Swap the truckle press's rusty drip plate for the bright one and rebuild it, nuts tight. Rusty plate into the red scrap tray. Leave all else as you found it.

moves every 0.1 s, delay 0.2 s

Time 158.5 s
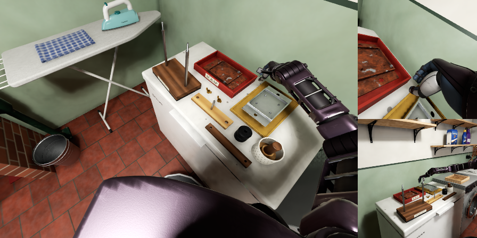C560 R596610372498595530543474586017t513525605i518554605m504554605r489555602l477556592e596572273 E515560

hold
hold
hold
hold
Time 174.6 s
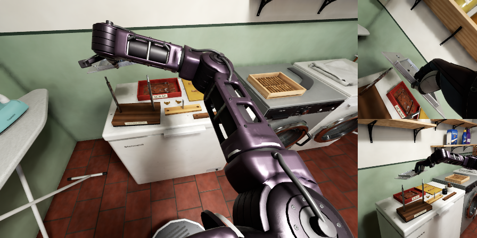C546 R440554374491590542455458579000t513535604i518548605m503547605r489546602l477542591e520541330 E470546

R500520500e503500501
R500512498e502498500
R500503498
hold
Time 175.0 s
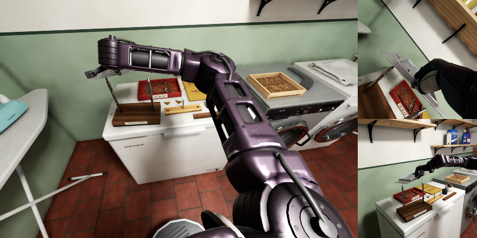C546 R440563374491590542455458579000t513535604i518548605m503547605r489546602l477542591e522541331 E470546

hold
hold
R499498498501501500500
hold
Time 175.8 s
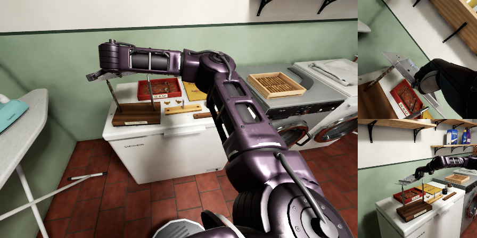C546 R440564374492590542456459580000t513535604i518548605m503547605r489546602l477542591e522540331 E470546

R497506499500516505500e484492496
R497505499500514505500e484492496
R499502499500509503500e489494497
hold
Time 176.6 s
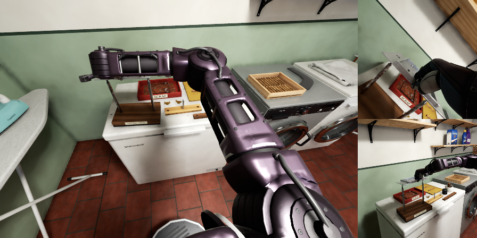C546 R439567375495591542477458588000t513535604i518548605m503546605r489546602l477542591e516538329 E470546

R499507497e500500500
R499510498e500500500
R499510498e499498499
R499510498e499498499
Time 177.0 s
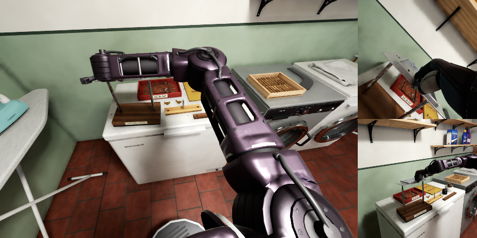C546 R439570375494591542477458588000t513535604i518548605m503546605r489546602l477542591e516537329 E470546

R500509498e499498499
R500508499e499500500
R500508500e499500500
R500507500e498497499
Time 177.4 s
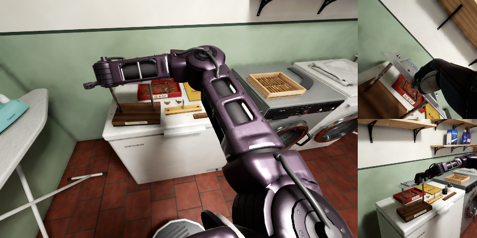C546 R439574375494591542477458588000t513535604i518548605m503546605r489546602l477542591e515537329 E470546

R500506499e498497499
R500503497e498497499
R500501495e499496499
R500501494e498494498
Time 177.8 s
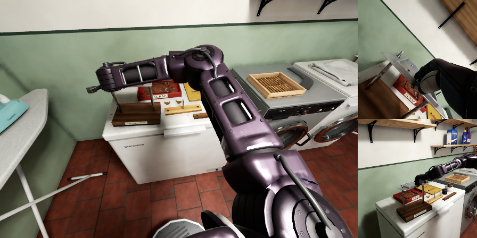C546 R439578376494591542477458588000t513535604i518548605m503546605r489546602l477542591e515537329 E470546

R500500494e498493498
R499500495e498494498
R499500495e498494498
R500501495e498497499
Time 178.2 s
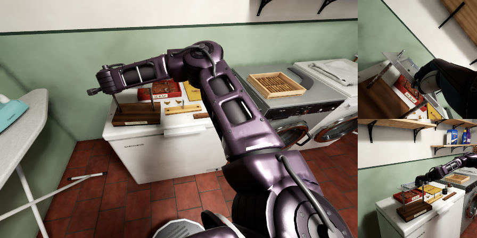C546 R439579374494590542477458588000t513535604i518548605m503547605r489546602l477542591e514534328 E470546

R500502497e499501500
R499502498e499502500
R499503499
hold
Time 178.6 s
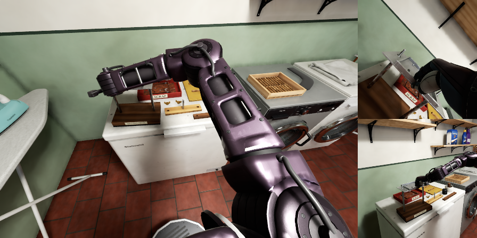C546 R439580374494590542477457587000t513535604i518548605m503546605r489546602l477542591e513533327 E470546

hold
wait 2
R500498498
hold
hold
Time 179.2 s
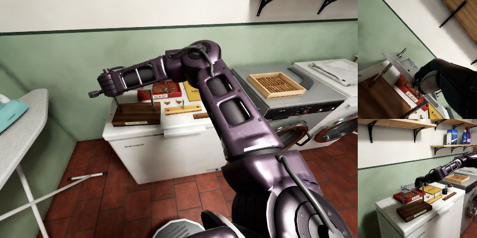C546 R439582375494591542477458588000t513535604i518548605m503546605r489546602l477542591e513534328 E470546

hold
R500507498
R500518498
R500526498
R499528498
R499528498e494516501
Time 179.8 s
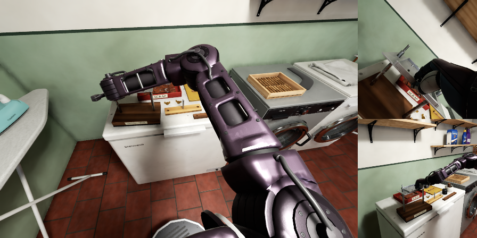C546 R439587375494591542477458588000t513535604i518548605m503546605r489546602l477542591e513536328 E470546

R499528497e493515500
R499528497e494517500
R500529498e496518500
R500529498
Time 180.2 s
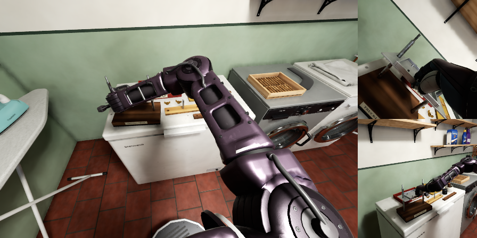C546 R439599375494591542477458588000t513535604i518548605m503546605r489546602l477542591e511543329 E470546

R500529498
R499528497
R499528498
R499527498i498472483r501494497l499501501e494519497
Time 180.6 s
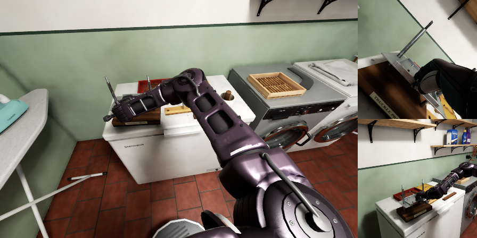C546 R439611375494591542477458588000t513534604i518548605m503546605r489546602l477542591e509551329 E470546

R500524498499500500500e494514497
R500518498497500500500e496510498
R500512498494500500500e498505499
R500509498493500500500
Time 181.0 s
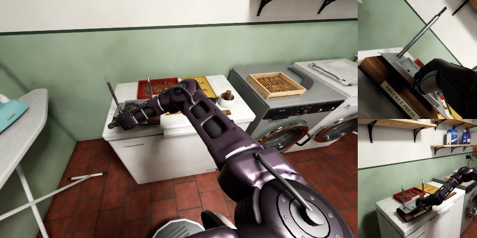C546 R439622375494591541477459588000t513534604i518548605m503546605r489546602l477543591e506558327 E470546

R499507497493500500500t500527485i499479488m501488493r501496498l501500500
R499505497t499510496i500492497m501496498r500499500l501500500
R499501497498500500500t500499500i500501500m500501500r500502500l500501500
Rt500497500i500504500m501504501r500504500l499504500
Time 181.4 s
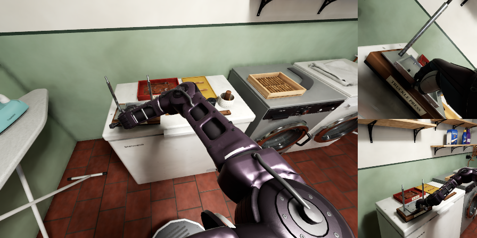C546 R439627375494595532477468592001t513533604i517548605m502546604r489545602l477543592e506560327 E470546

Rt500496500i500505500m500505500r500505500l500505500
Rt500492500i500507500m500507500r500508500l500509500
Ri500507500m501505500r500506500l500507500
Ri500502500l500507500
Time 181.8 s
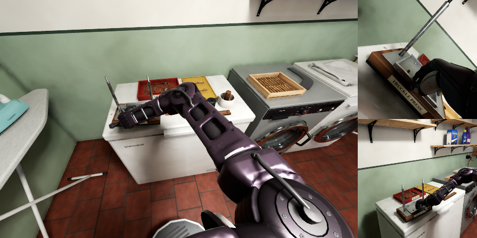C546 R438627374494595531477468592009t513530604i517553605m503550605r489550602l477547592e506560327 E470546

Rt500498500i500498500l500505500
hold
hold
hold
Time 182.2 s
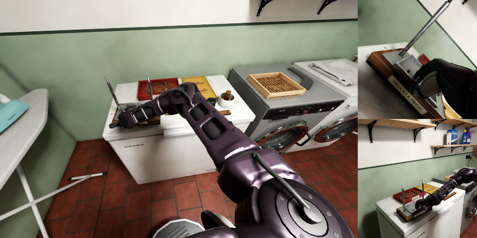C546 R438627375494595531477468592018t513524604i518555605m503555605r489555602l477555592e506560327 E470546

hold
R501500499
hold
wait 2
R500490499t499498500i500502500m500502500r501502500l500502500
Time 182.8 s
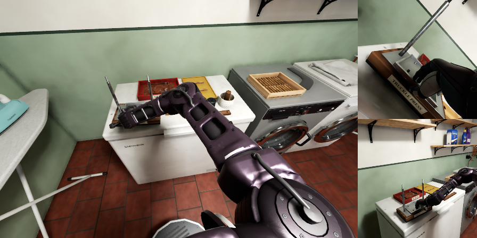C546 R439627375494595531477468592017t513524604i518554605m503555605r489555602l477556592e506560328 E470546

R501479499t499493500i500507500m500506500r501506500l500507500
R505472496499500500500t499481500i500518500m500516500r501514501l499517500
R511473491498500499500t500472500i500528500m500524501r500523501l499522498
R524476484497501499500t500467497i500533496m500533498r500533497l499527492
R536479479496501499500t501468492i500536486m500537489r500539488l497531481
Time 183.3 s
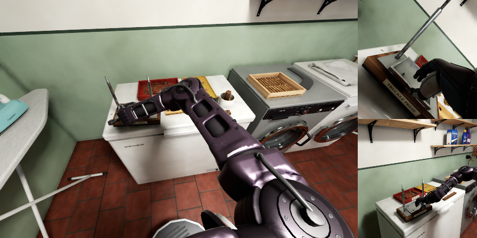C546 R440620374494595531477469592030t512518604i518561606m503561605r490561602l477564592e508556329 E470546

R546482479495501499500t498472486m500531485r500529488l498525480e545474506
R551485481495501499500t500481487i500518488
R554489485495502499500m500509493r500509493l500506492
R555492490495502499500t501496495l500502497
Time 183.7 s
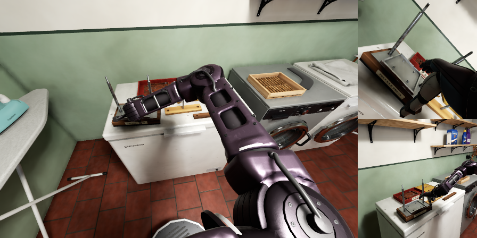C546 R453612368495596526477473594081t513479599i518602596m503602598r490602595l474599577e522547332 E470546

R557496496495501499500l500501499e555493494
R557498500496501499500t500499499e556495490
R556500505497501499500e555497486
R556503508497501499500e556508482
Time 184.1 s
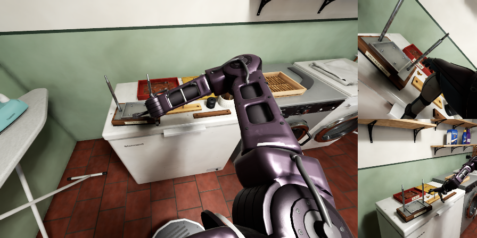C546 R477608364497598519479480596081t513469589i518610590m503610591r490611588l474605569e549542330 E470546

R555502512497501499500e554512479
R555503513497501499500
R554503514
R554502514499500500500
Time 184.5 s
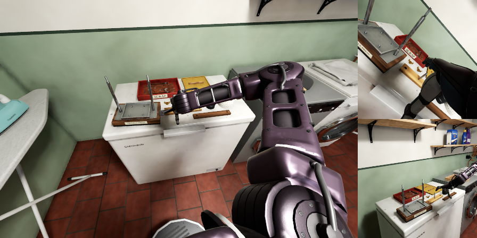C546 R497609367497599516480484597081t512469589i518610590m503611591r490611588l474605569e565545324 E470546

R553500512499500500500
R551499509
R541498506
R529498503
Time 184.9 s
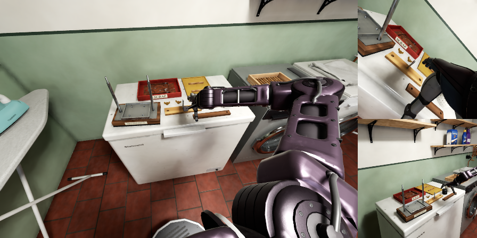C546 R519611373498599513480486597081t512469589i518610590m503611591r490611588l474605569e582549314 E470546

R514498501
hold
hold
hold
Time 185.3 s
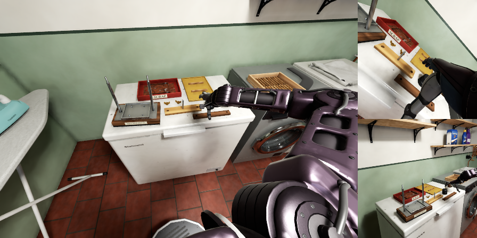C546 R531610375498599513480487597081t512469589i518610590m503611591r490611588l474605569e589551307 E470546

hold
hold
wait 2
B504499500
B514498500
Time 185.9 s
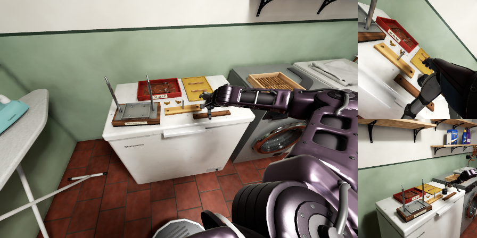C546 R531610375498599513480487597081t512469589i518610590m503611591r490611588l474605569e589551306 E470546

B528496500
B542495500
R497502504499500499500 B554493500
B561492499
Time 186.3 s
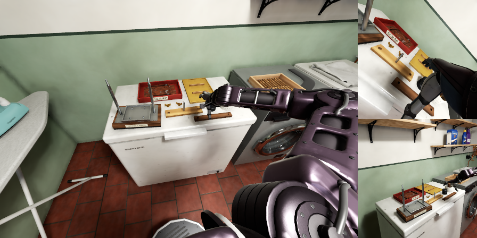C546 R531610375498599514480486597081t512469589i518610590m503611591r490611588l474605569e589552306 E470546

B561492499
B559493500
B551494500
B540495500
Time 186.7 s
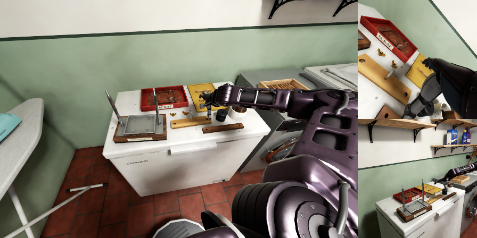C546 R532610374498599513480487597081t512469589i518610590m503611591r490611588l474605569e591551303 E470546

B525496500
hold
R501498496
hold
